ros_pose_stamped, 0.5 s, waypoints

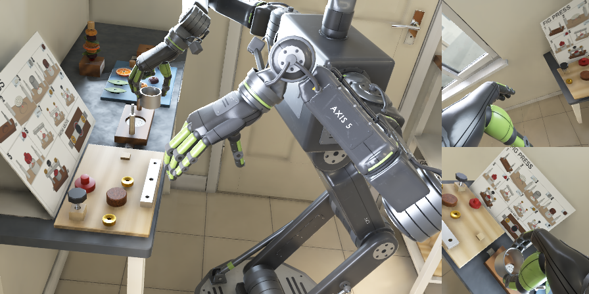R 408 -189 156, 1 -1 -100, 100 3 1, 49, tips 15 14 124, 24 78 125, 6 78 125, -10 43 56, -22 42 51. L 406 358 325, 0 -1 -100, -100 0 0, 96, tips 15 12 123, 21 -106 124, 4 -106 125, -13 -107 122, -28 -104 102. Base. Camera 613 987 806, -28 -78 -56, -96 26 13
right_pose: {position: {x: 0.4079, y: -0.1888, z: 0.1559}, orientation: {x: 0.698, y: 0.716, z: -0.001, w: 0.006}}
right_gripper: {position: 0.0493}
right_thumb: {thumb_x: 0.0148, thumb_y: 0.0140, thumb_z: 0.1242}
right_index: {index_x: 0.0236, index_y: 0.0783, index_z: 0.1250}
right_middle: {middle_x: 0.0061, middle_y: 0.0784, middle_z: 0.1253}
right_ring: {ring_x: -0.0101, ring_y: 0.0430, ring_z: 0.0556}
right_little: {little_x: -0.0219, little_y: 0.0417, little_z: 0.0511}
left_pose: {position: {x: 0.4061, y: 0.3584, z: 0.3252}, orientation: {x: 0.707, y: -0.707, z: 0.003, w: 0.001}}
left_gripper: {position: 0.0960}
left_thumb: {thumb_x: 0.0151, thumb_y: 0.0120, thumb_z: 0.1231}
left_index: {index_x: 0.0211, index_y: -0.1057, index_z: 0.1242}
left_middle: {middle_x: 0.0040, middle_y: -0.1062, middle_z: 0.1253}
left_ring: {ring_x: -0.0125, ring_y: -0.1069, ring_z: 0.1215}
left_little: {little_x: -0.0281, little_y: -0.1044, little_z: 0.1022}
base: {forward: 0.0000, left: 0.0000, turn_left: 0.000}

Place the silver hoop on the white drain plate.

right_pose: {position: {x: 0.4280, y: -0.2534, z: 0.0838}, orientation: {x: 0.698, y: 0.716, z: -0.003, w: 0.005}}
right_gripper: {position: 0.0346}
right_thumb: {thumb_x: 0.0154, thumb_y: 0.0290, thumb_z: 0.1222}
right_index: {index_x: 0.0227, index_y: 0.0707, index_z: 0.1241}
right_middle: {middle_x: 0.0061, middle_y: 0.0709, middle_z: 0.1230}
right_ring: {ring_x: -0.0104, ring_y: 0.0425, ring_z: 0.0557}
right_little: {little_x: -0.0215, little_y: 0.0417, little_z: 0.0510}
left_pose: {position: {x: 0.4067, y: 0.3577, z: 0.3251}, orientation: {x: 0.707, y: -0.707, z: 0.003, w: 0.001}}
